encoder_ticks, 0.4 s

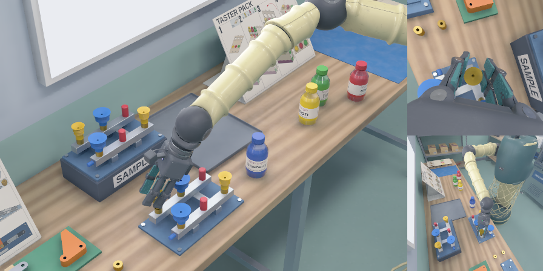R joints 103 -9 64 68 93 48 43, 845 369 912, 37 28 -89, 60 -80 0, 34. Torso joints 624. Camera 267 1372 1996, 32 -72 -61, -92 -40 0
3217,1951,2779,2826,3108,2596,2540,34,624

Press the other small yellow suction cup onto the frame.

3213,1950,2777,2824,3106,2593,2541,24,624
